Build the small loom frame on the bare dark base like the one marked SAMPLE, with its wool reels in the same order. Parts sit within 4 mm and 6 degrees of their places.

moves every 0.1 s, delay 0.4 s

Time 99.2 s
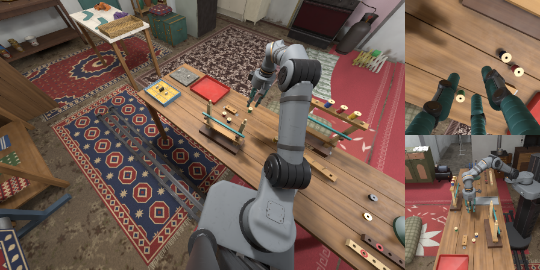C559 R572652403498600499411498453039e569564346

B505531447
B503526455
B501520465
B500515475
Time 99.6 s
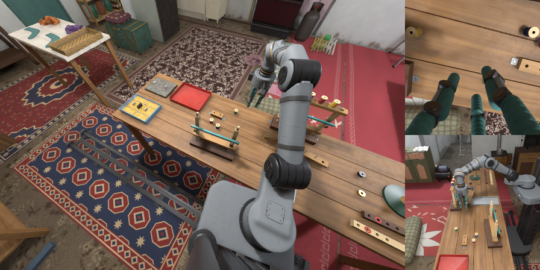C559 R573652403498600499411498454039e569564346

B500508485
hold
hold
hold
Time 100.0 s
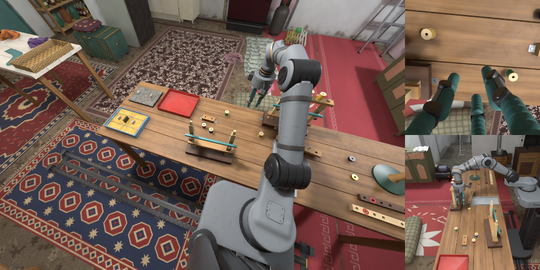C559 R573652402498600499411498454039e569564346

hold
hold
hold
hold
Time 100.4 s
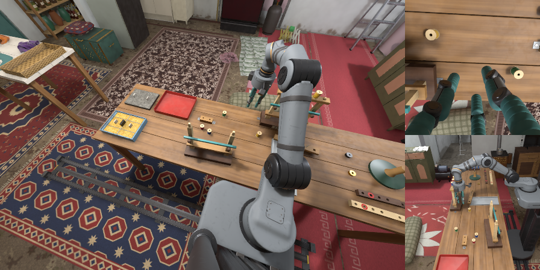C559 R572652403498600499411498454039e568564346

hold
hold
R508499496500496500535
R518499492500491500500
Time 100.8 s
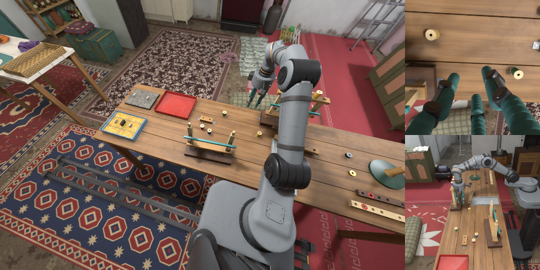C559 R572652403498600499411498454039e568564346

R531503486500489500500
R540510481500489500500
R545515479500490500500
R545516479500491500500
R545518480500492500500
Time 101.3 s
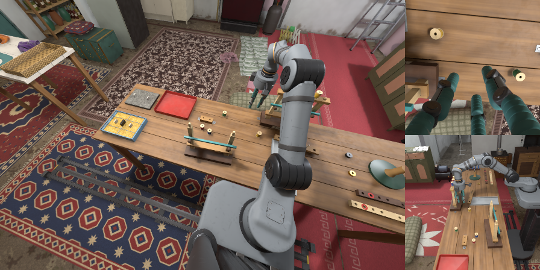C559 R576651401499600499415499448043e571563344

R545519479500493500500
R544520479500493499500
R544520480500493499500
R544520480500493500500
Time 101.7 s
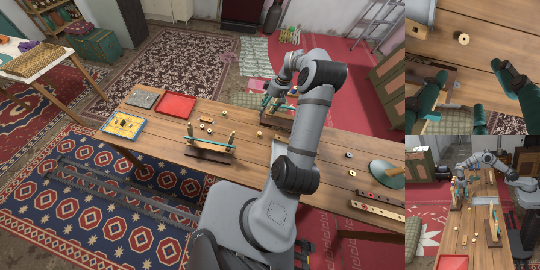C559 R594657392499600499424498436075e582562339

R545521480500493500500
R544521480500493499500
R544522480501493499500
R543523480501492500500
